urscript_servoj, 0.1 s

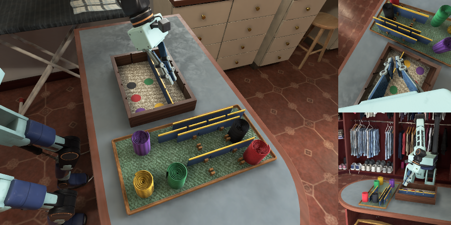R joints -12 38 6 101 129 -37 97, 613 62 127, 36 -31 -88, -64 -77 1, 10. Torso joints 373. Base. Camera 507 -398 567, 14 58 -80, 98 -19 3
servoj([-0.2165, 0.6596, 0.1106, 1.7585, 2.2515, -0.6415, 1.6977])
rq_move(237)
set_torso([0.373])
set_base([0.000, 0.000, 0.0000])

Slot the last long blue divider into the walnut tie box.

servoj([-0.1370, 0.6242, 0.1054, 1.8353, 2.1769, -0.4987, 1.5814])
